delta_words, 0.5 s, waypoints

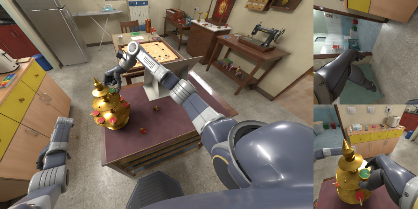R -239 381 419, -14 82 -55, -97 0 24, 32, tips 15 14 124, 15 79 126, 6 44 74, -10 40 66, -22 39 60. L -575 676 135, 21 77 -61, 94 0 34, 96, tips 15 12 123, 21 -106 124, 4 -106 125, -13 -107 122, -28 -104 102. Base. Head -20 50. Camera 1437, 0 77 64, 100 0 0

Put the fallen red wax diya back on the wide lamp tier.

R right 59 up 30 away 25 tipaway 7 ccw 6 tipright 1 close 17t500512500i500487500m500500500r500500500l500500500 L right 0 E500500
